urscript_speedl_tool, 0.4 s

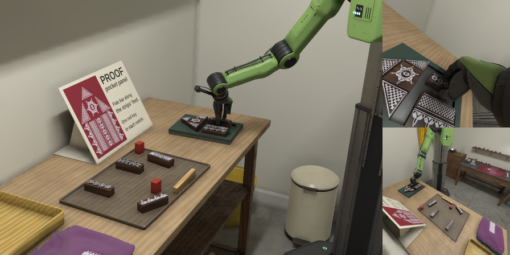R 147 803 2015, 1 100 2, 38 -2 93, 24, tips 15 27 124, 24 66 125, 6 66 125, -10 42 56. Base. Camera 854, 1 39 92, 100 -3 0

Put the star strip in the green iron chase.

speedl(in_tool([0.000, 0.001, 0.029, 0.03, -0.01, 0.00]), a=5)
rq_move(229)
set_thumb([0.000, 0.000, 0.000])
set_index([0.000, 0.000, 0.000])
set_middle([0.000, 0.000, 0.000])
set_ring([0.000, 0.000, 0.000])
set_base([0.000, 0.000, 0.000])
